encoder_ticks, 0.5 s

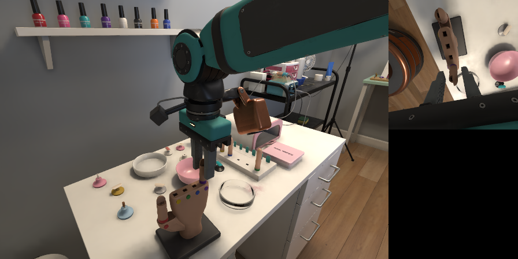R joints 4 5 103 0 73 95, 693 -42 180, -1 -1 -100, 99 -15 -1, 32. Camera 440 208 435, 68 -60 -42, -67 -74 -1
2089,2104,3216,2044,2874,3130,32

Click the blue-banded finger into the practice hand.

2105,2103,3164,2049,2923,3079,32
